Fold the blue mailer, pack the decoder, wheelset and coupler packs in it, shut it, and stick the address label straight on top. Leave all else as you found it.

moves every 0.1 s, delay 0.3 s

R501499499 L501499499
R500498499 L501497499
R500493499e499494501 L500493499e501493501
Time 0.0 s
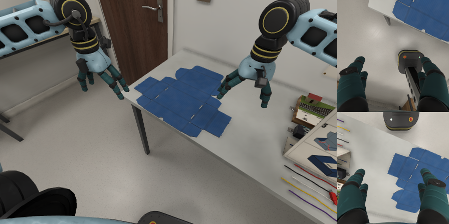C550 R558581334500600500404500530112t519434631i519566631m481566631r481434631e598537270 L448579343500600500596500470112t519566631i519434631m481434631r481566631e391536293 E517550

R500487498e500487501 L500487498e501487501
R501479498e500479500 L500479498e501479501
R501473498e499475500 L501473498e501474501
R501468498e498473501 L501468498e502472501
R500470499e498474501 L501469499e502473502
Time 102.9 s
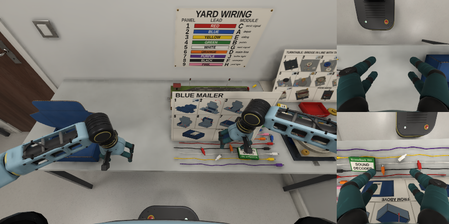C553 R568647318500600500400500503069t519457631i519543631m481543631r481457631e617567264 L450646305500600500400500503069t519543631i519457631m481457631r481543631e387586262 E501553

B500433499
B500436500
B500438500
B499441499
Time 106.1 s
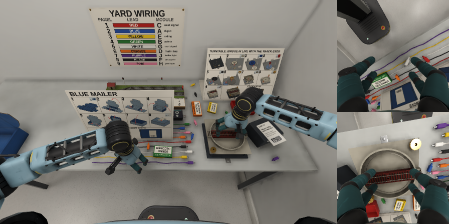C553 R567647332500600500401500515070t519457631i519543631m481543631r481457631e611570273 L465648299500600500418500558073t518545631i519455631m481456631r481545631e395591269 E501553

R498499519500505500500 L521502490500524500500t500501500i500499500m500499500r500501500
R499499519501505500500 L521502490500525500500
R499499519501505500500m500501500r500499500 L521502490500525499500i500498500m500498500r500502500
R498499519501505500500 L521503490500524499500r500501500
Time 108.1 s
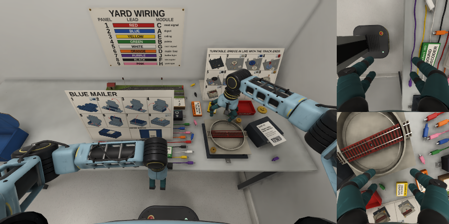C553 R565647356500600500406500535070t519457631i519543631m481544631r481456631e595573288 L491652288500600500507500600078t518547631i519453631m481453631r481547631e415597281 E501553

B546497502
B545497502
B539497501
B529498501
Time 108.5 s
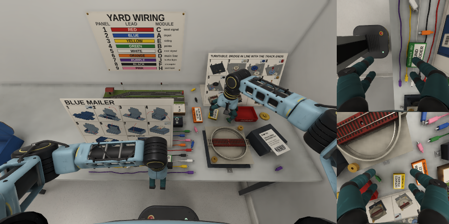C553 R565647356500600500406500535070t519457631i519543631m481544631r481456631e595573288 L491652288500600500507500600078t518547631i519453631m481453631r481547631e414597282 E501553

B516499501
hold
hold
hold
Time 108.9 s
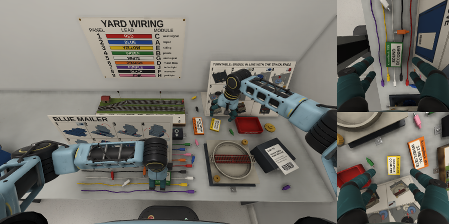C553 R565647355500600500407500536070t519457631i519543631m481544631r481456631e595573285 L491652287500600500507500600078t518547631i519453631m481453631r481547631e414596279 E501553

hold
hold
hold
hold
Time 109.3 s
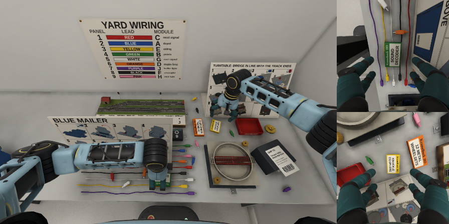C553 R565646356500600501406500535070t519457631i519543631m481544631r481456631e595573288 L491652288500600500507500600078t518547631i519453631m481453631r481547631e414597282 E501553

hold
R499522496 L500521496
R498545496r500501500 L500540496500501500500t500499500i500501500m500501500r500499500
R498558495 L500546496t500495500i500507500m500506500r500493500
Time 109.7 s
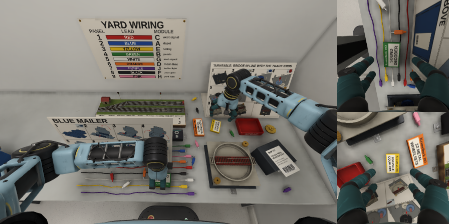C553 R565647355500600500406500535070t519457631i519543631m481544631r481456631e595573287 L491652288500600500507500600078t518547631i519453631m481453631r481547631e414596280 E501553

R498554496i500499500m500498500 L499538497t500496500i500504500m500504500r500496500
R499542496t500504500i500493500m500493500r500507500 L499529498t500496500i500505500m500505500r500495500
R499531497t500501500i500499500m500499500r500501500 L500522498501500500500t500499500i500501500m500501500r500499500
R499518498 L500514499r500501500
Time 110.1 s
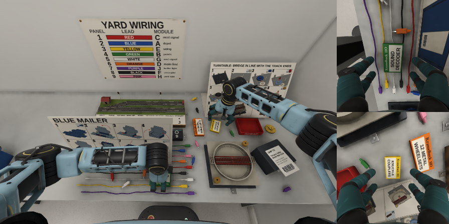C553 R565658355500600500407500536071t519457631i519543631m481544631r481457631e591578288 L491662287500600500507500600075t518546631i519454631m481454631r481546631e415599279 E501553

Rm500502500 Li500499500r500501500
L499502499
Rt500505500i500495500m500495500r500505500 Lt500495500i500505500m500505500r500495500
Li500505500
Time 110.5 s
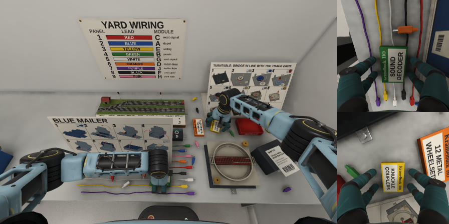C553 R565671354500600500407500535066t519458631i519541631m481541631r481459631e585583288 L491670287500600500508500600069t519543631i519458631m481458631r481542631e417601277 E501553

Rt500505500i500495500m500495500r500505500 Lt500495500r500495500
Rt500505500i500495500m500495500r500505500 Lt500495500i500505500m500505500r500495500
Rt500505500i500495500m500495500r500505500 Lt500495500i500505500m500505500r500495500
Rt500505500i500495500m500495500r500505500 Lt500495500i500505500m500505500r500495500
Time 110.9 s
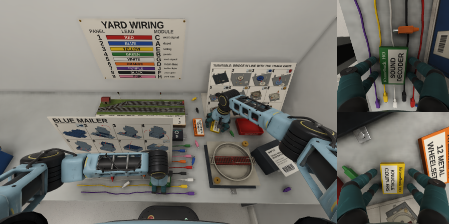C553 R565671354500600500406500535061t519461631i519539631m481539631r481461631e585584288 L491671287500600500508500600062t519539631i519460631m481460631r481540631e417601277 E501553

Rt500505500i500495500m500495500r500505500 Lt500495500i500505500m500505500r500495500
Rt500505500i500495500m500495500r500505500 Lt500501500i500500499m500500499r500495500
Rt500505500i500495500m500495500r500505500 Lt500497499i500506499m500506499r500494499
Rt500501500i500499500m500499500r500501500 Lt500492499i500513498m500513498r500488498
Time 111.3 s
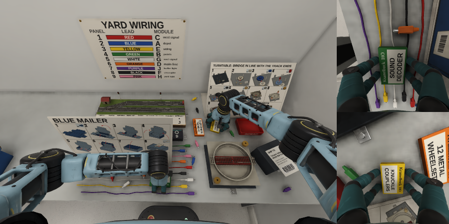C553 R565671354500600500406500535051t519467631i519533631m481534631r481467631e585584288 L491671287500600500508500600053t519534631i519465631m481465631r481535631e417601277 E501553

Rt500505499i500492499m500493499r500507499 Lt500488498i500519497m500519497r500483497
Rt500509498i500486497m500486497r500514497
Rt500512497i500482495m500482495r500518495
Rm500483496r500517496
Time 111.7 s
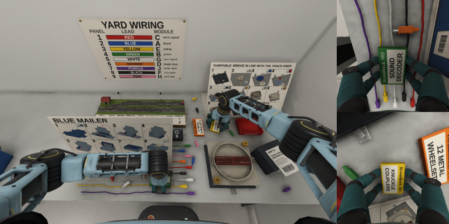C553 R565671354500600500406500535045t519470631i519531631m481531631r481469631e585584288 L491671287500600500508500600050t519532631i519466631m481466631r481533631e417601277 E501553

Ri500483496r500516496
Rt500510498
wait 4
L499499498
hold
hold
L499500499
hold
hold
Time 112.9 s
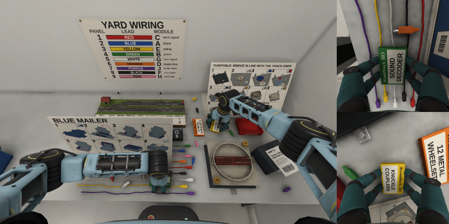C553 R565671354500600500406500535042t519471631i519529631m481529631r481471631e585584288 L491671286500600500508500600049t519532631i519467631m481467631r481533631e416601277 E501553

R503484499500501500500 L500484499500501500500
R503470499 L500469499
R490466498500496500500 L499461500500496500500
R473474497500489500500e501489506 L498464501500488500500
R460486497500484500500 L497474503500481500500
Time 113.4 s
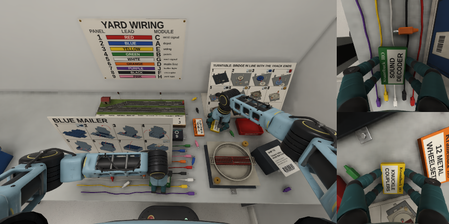C553 R565669354500600500407500536042t519471631i519529631m481529631r481471631e586583287 L491668286500600500508500600049t519532631i519467631m481467631r481533631e416601277 E501553

R455495497500481500500 L496483504500478500500
R452499496500480500500 L495489504500477500500
R452501496499480500500 L496491504500477500500
R463505496500484501500 L496492503500477500500
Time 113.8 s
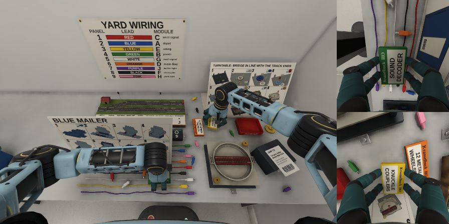C553 R556661354500600501403500524042t519471631i519529631m481529631r481471631e588579288 L490657287500600500494500600049t519532631i519467631m481467631r481533631e414598279 E501553

R477509497 L497493503500477500500
R491515498500496500500 L497493504500477500500
R498517499500499500500 L497494504500477501500
R501513499 L497495503500477500500
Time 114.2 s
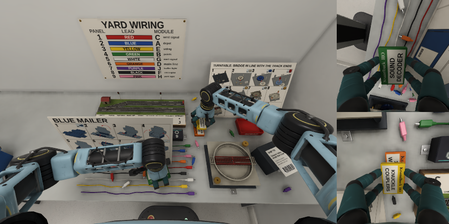C553 R542662353500600500400500503042t519471631i519529631m481529631r481471631e580580291 L489654289500600500467500594049t519532631i519467631m481467631r481533631e414599277 E501553

L497495503500477500500
L496495503500477500500
L496495504500477500500
L496495504500477500500
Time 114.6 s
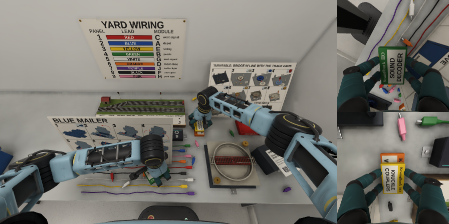C553 R541667353500600500400500501042t519471631i519529631m481529631r481471631e576583292 L488652290500600500442500582049t519532631i519467631m481467631r481533631e413601275 E501553

L497494504500477500500
L497494503500477501500
L497494503501477501500
L497495503501477500500
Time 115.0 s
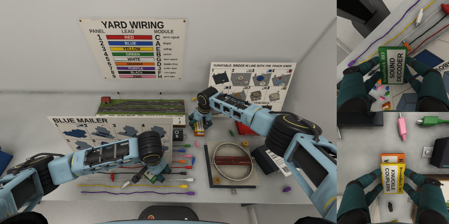C553 R541667353500600500400500501042t519471631i519529631m481529631r481471631e576583292 L487651292500600500422500563049t519532631i519467631m481467631r481533631e413602273 E501553

L497495503500477500500
L496495504500477500500
L496495504500477500500
L497495504501477500500
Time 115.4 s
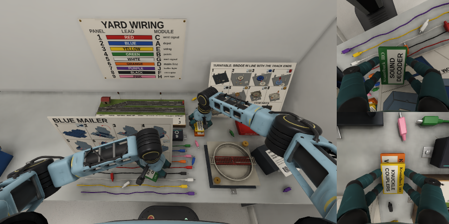C553 R541667353500600500400500501042t519471631i519529631m481529631r481471631e576583291 L486649293500600500408500539049t519532631i519467631m481467631r481533631e413603272 E501553

L497495503500479500500
L498496501500485500500
hold
hold
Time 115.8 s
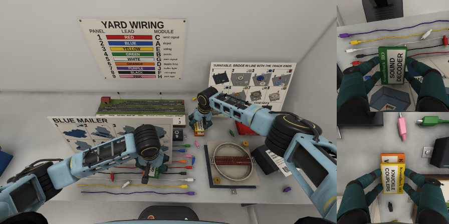C553 R541667353500600500400500501042t519471631i519529631m481529631r481471631e576583291 L485647295500600500401500512049t519532631i519467631m481467631r481533631e414605270 E501553

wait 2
Rt500505499i500492498m500492498r500508498
Rt500501500i500501500m500501500r500501500
Rt500498500i500502500m500502500r500498500
Rt500496500i500504500m500504500r500496500
Rt500489500i500509500m500509500r500489500
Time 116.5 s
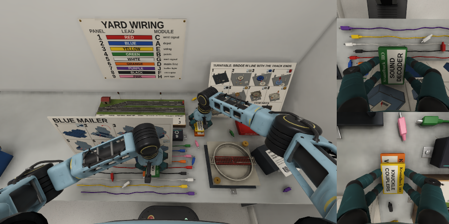C553 R541667353500600500400500501042t519471631i519530631m481530631r481471631e576583292 L484646296500600500400500502049t519532631i519467631m481467631r481533631e414605269 E501553

Rt500489500i500509500m500510500
Rt500493500i500506500m500506500r500493500
Rt500498500
R500501499
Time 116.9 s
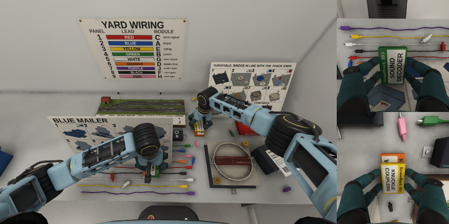C553 R541667353500600500400500501052t519466631i519534631m481534631r481466631e576583292 L484646296500600500400500503049t519532631i519467631m481467631r481533631e414605269 E501553

R500505499
R499508499
R499510499
R500508499
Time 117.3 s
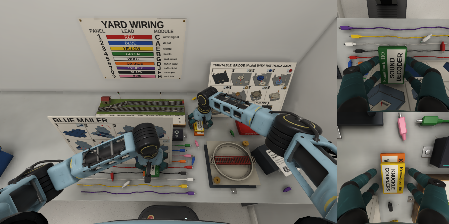C553 R541668353500600500400500501065t519459631i519540631m481540631r481460631e576583292 L484646296500600500400500503049t519532631i519467631m481467631r481533631e414605269 E501553

R500505499
hold
hold
Rt500505500i500495500m500495500r500505500
